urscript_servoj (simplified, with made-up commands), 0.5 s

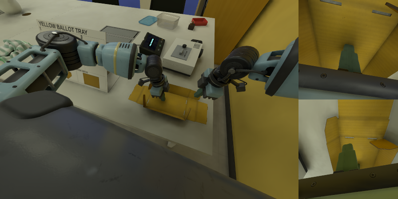R joints 139 24 -118 98 -78 57 142, 536 -75 843, 10 17 -98, -95 -26 -15, 0. L joints 115 33 -101 101 88 -60 -22, 502 75 766, 2 -31 -95, 100 2 1, 0. Torso joints 343. Camera 197 27 1230, 49 21 -85, 40 -92 0
right: servoj([2.4220, 0.4236, -2.0579, 1.7173, -1.3684, 0.9880, 2.4859])
right: rq_move(255)
left: servoj([2.0114, 0.5737, -1.7636, 1.7631, 1.5379, -1.0479, -0.3816])
left: rq_move(255)
set_torso([0.343])

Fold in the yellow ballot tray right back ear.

right: servoj([2.2823, 0.3614, -2.0359, 1.3723, -1.3590, 0.9707, 2.2947])
left: servoj([1.9956, 0.5669, -1.7725, 1.7520, 1.5315, -1.0374, -0.3857])
